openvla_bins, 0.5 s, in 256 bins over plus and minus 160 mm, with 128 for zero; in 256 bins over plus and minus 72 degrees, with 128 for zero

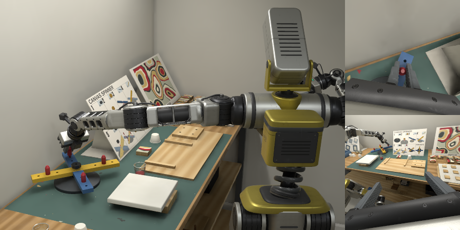R 522 -99 1989, -94 32 10, -6 -45 89, 110. L -425 140 1835, -38 56 74, 80 -20 57, 16. Base. Camera 877, 1 -94 -35

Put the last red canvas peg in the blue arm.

128 128 128 128 128 128 255 128 132 129 128 128 128 0 128 128 128
